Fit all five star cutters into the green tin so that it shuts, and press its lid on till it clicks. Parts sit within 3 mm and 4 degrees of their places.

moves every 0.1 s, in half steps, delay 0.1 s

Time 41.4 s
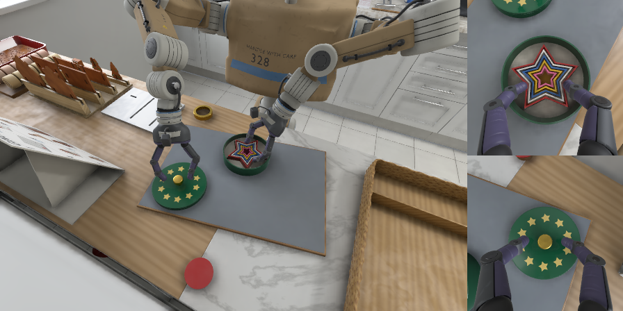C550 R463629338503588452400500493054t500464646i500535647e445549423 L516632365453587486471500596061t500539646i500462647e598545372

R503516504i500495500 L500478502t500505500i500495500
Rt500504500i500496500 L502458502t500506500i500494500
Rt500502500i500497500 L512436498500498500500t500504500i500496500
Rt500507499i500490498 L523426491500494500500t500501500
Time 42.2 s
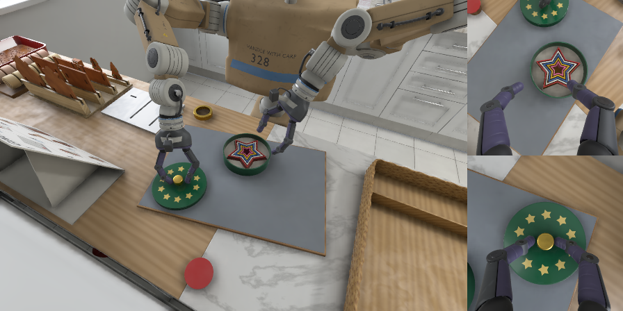C550 R463633338503588452400500493029t500476645i500521645e444552422 L528614359454587481462500592073t500545646i500455647e611535377

R502496502 L590474459502480498500
L589474457500480498500
L586476460500480498500
L576476464500482498500
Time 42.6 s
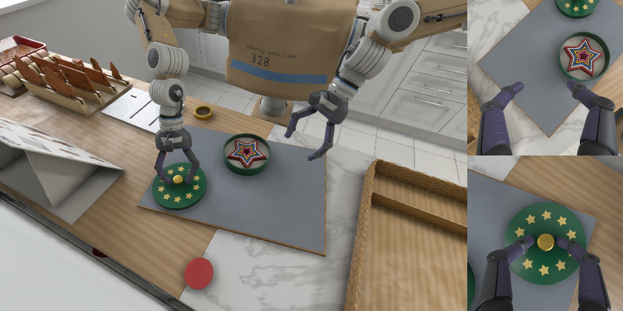C550 R463633338503588452400500493036t500473646i500526646e444552422 L547609349457587475448499585073t500545646i500455647e628534379

L560480473500486498500
L538488484500490500500e520498510
L519492492
hold
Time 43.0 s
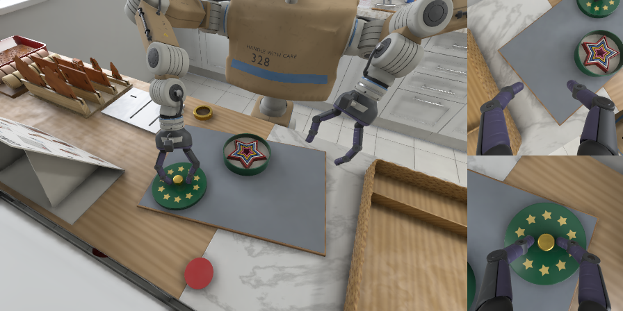C550 R463633338503588452400500493036t500473646i500526646e444552422 L559606343460587471440499580073t500545646i500455647e638535382

hold
hold
hold
hold
R499498504 L496496503
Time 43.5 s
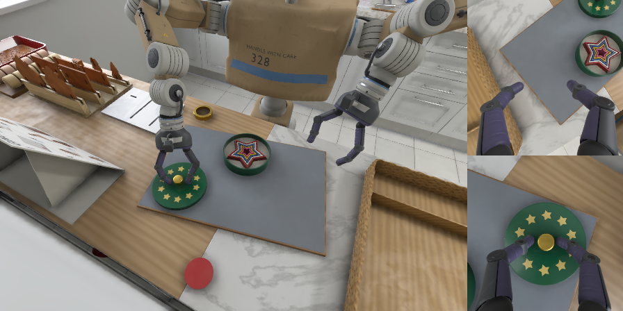C550 R463633338503588452400500493036t500473646i500526646e444552422 L559605343460587471440499580073t500545646i500455647e638535383

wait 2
L499498504
hold
Rt500506499i500495500
hold
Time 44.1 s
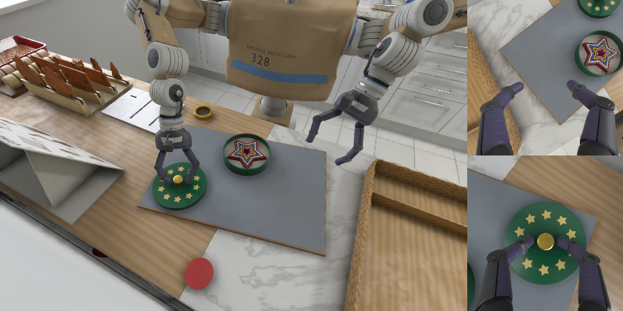C550 R463633338503588452400500493036t500473646i500526646e444552422 L559605343460587471440499580073t500545646i500455647e638534383

Rt500505500
Rt500504500i500495500
Rt500504500
Rt500504499i500494499
Rt500514495i500480492
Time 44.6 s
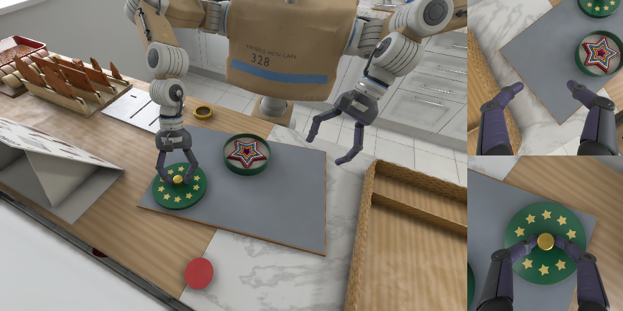C550 R463633338503588452400500493025t500480646i500521647e444552422 L559605343460587471440499580073t500545646i500455647e638534383

Rt500523489i500467483
R500492502t500526487i500463480
R501474504i500463480
R503452505
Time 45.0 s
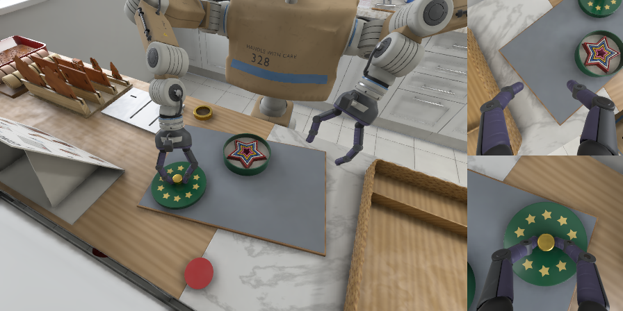C550 R463633338503588452400500493020t500482645i500519646e444551422 L559605343460587471440499580073t500545646i500455647e638534383

R513434512
R529430521500498500500
R558452535500496500500
R584484550502496500500
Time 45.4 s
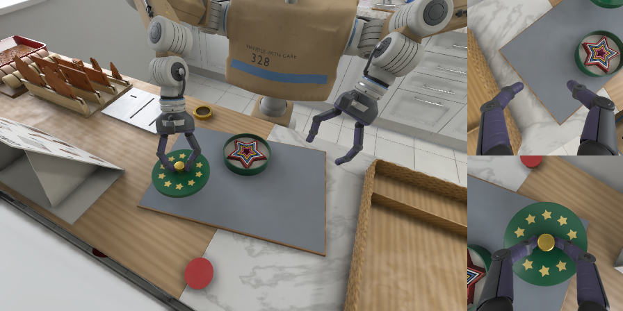C550 R468619341503587451400500493020t500483645i500519646e445544425 L559605343460587471440499580073t500545646i500455647e638534383

R593500556502494500500
R595504556500494500500
R595502556500494500500
R593502556
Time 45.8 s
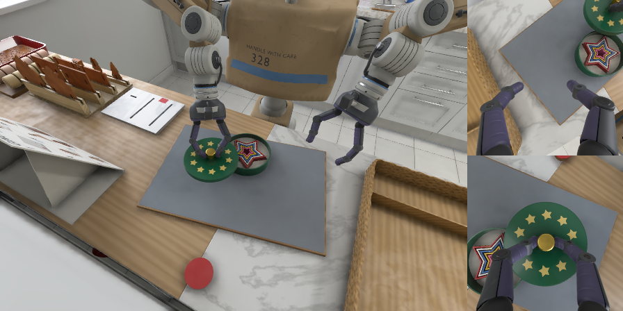C550 R488619352505587452401499489020t500483645i500519646e450540425 L559605343460587471440499580073t500545646i500455647e638534383

R591504557500494500500e551484489
R584504552500494500500
R566502542
R543500528502498500500
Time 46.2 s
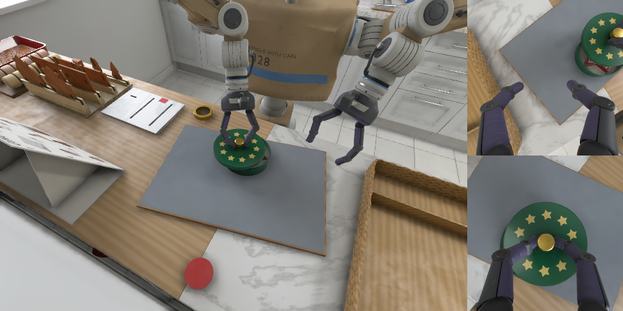C550 R508621363506587452401499485020t500483645i500519646e460536423 L559605343460587471440499580073t500545646i500455647e638534383

R519498514
R506498507
R499498504500498498500
hold
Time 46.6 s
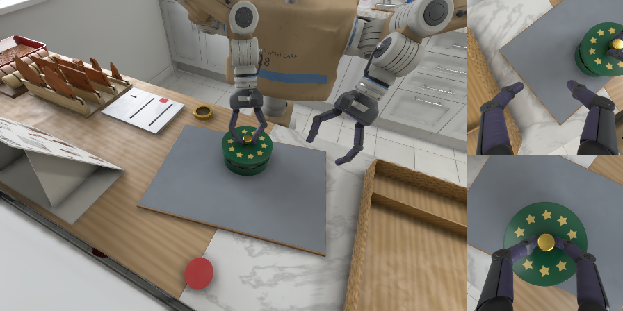C550 R512621365507588453401499484020t500483645i500519646e464535422 L559605343460587471440499580073t500545646i500455647e638534382

hold
R498496502
hold
R498496500
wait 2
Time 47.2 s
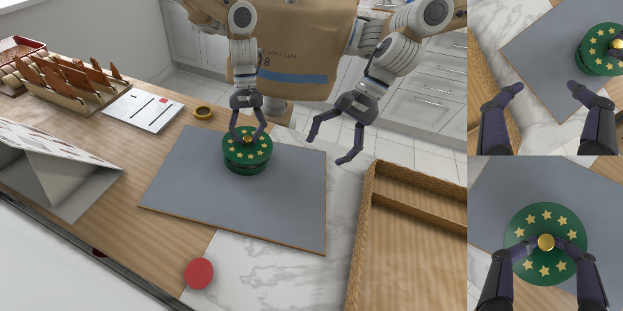C550 R512621365508588452401500484020t500483645i500519646e464536422 L559605343460587471440499580073t500545646i500455647e638534383

hold
R498506502
R498514502
R500516502
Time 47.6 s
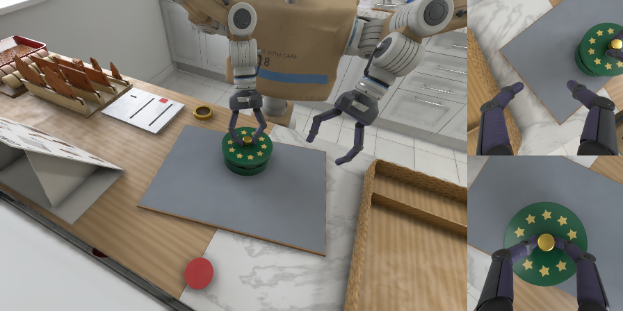C550 R512622365508588452401500484020t500483645i500519646e464536422 L559605343460587471440499580073t500545646i500455647e638534383

R500512502
R498510502
R498508502
R499508504
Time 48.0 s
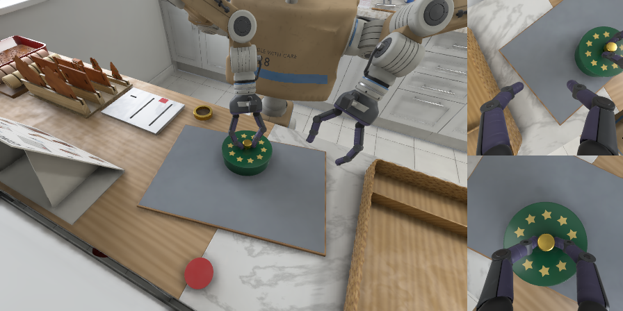C550 R512625365508588452401500484020t500483645i500519646e464538421 L559605343460587471440499580073t500545646i500455647e638534383

R499508504
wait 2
R498504502
R498510502
R498514502
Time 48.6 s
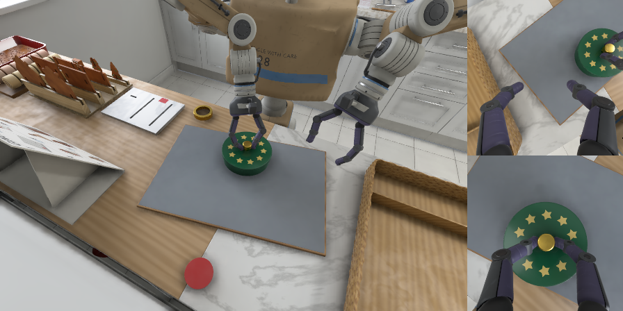C550 R512627365508587452401500484020t500483645i500519646e464539420 L559605343460587471440499580073t500545646i500455647e638534382

R498518502
R496522503
R496522503
hold
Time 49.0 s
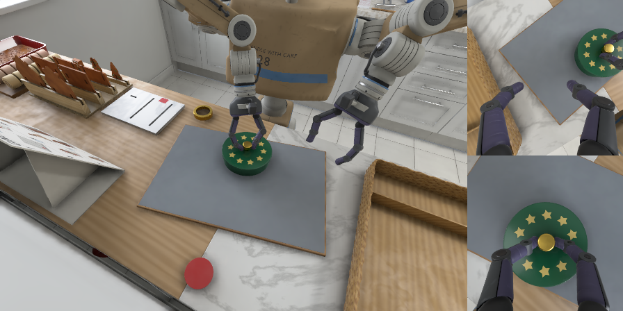C550 R512627365508587451401500484019t500483644i500519645e464540420 L559605343460587471440499580073t500545646i500455647e637534382

hold
R496514503t500513495i500480493
R496506503t500501500i500499500
R499500504t500498500i500502500
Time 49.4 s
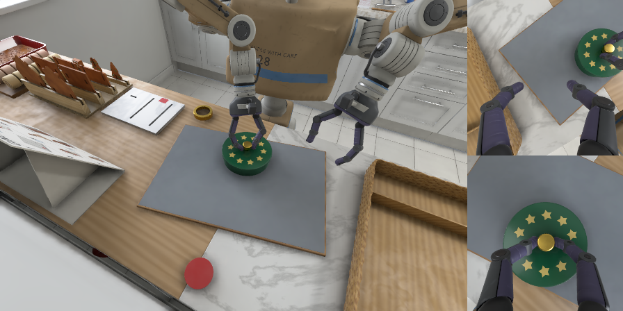C550 R512627365508587452401500484020t500482644i500519645e464540420 L559606343460587471440499580073t500545646i500455647e637535382

R499494504t500496500i500504500
R499492504t500489501i500510501
R498486502t500480501i500519501
R498472502t500484501i500515501
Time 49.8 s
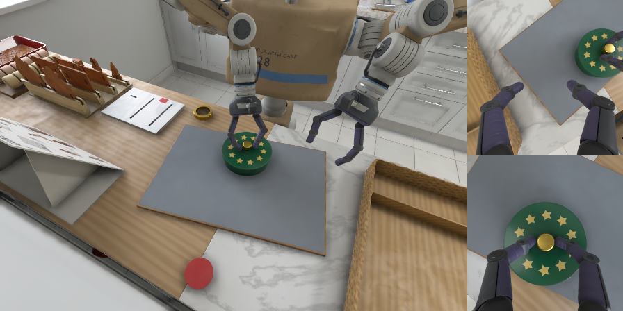C550 R512626365508588453401500484036t500473645i500526646e464539420 L559605343460587471440499580073t500545646i500455647e638534382

R499452504t500492500i500508500
R497430515
R495414527
R493410544e487446554
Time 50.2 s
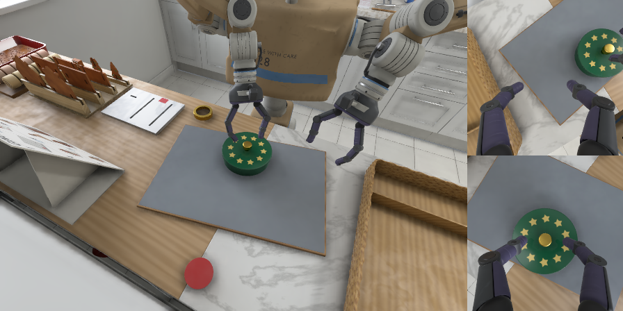C550 R512617366508588452401500484060t500461646i500538646e463534424 L559605343460587471440499580073t500545646i500455647e638534383

R491420555
R492436549
R492458532
R495478517
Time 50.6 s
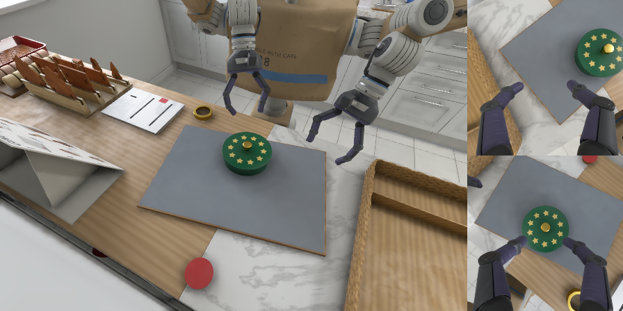C550 R510599376508587452401500484060t500461646i500538646e460524435 L559605343460587471440499580073t500545646i500455647e638534383

hold
hold
hold
hold
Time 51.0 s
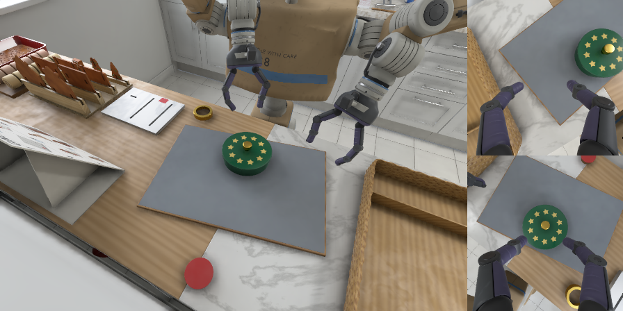C550 R510598377508588452401500484060t500461646i500538646e459523437 L559605343460587471440499580073t500545646i500455647e638535382

hold
hold
hold
hold
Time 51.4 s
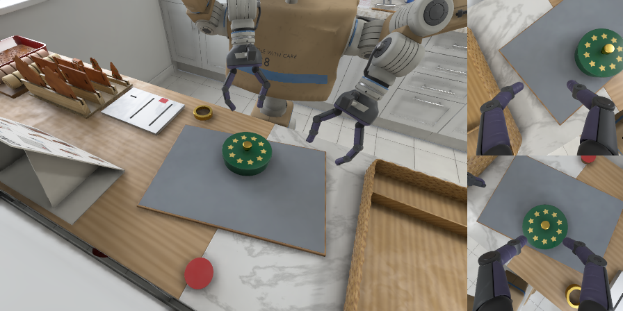C550 R510598377508588452401500484060t500461646i500538646e459523437 L559605343460587471440499580073t500545646i500455647e638535382

R499498504
done
